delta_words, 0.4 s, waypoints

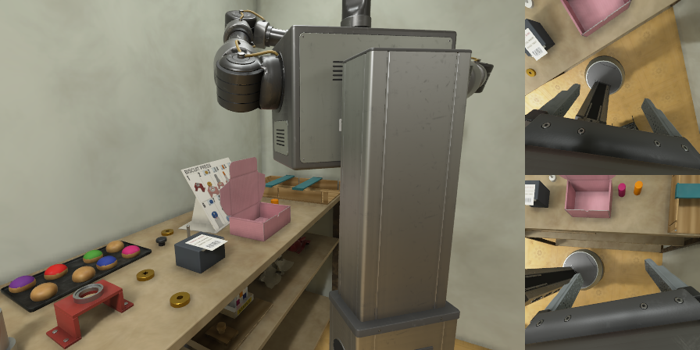R 391 71 1089, -41 91 10, 24 0 97, 110. L 177 41 932, 0 100 -3, 96 1 30, 110. Base. Camera 440, -1 18 98, 100 3 0

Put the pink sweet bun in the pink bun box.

R left 1 away 1 tipaway 0 L left 142 down 58 away 21 tipnear 2 ccw 20 tipleft 3 B500500500
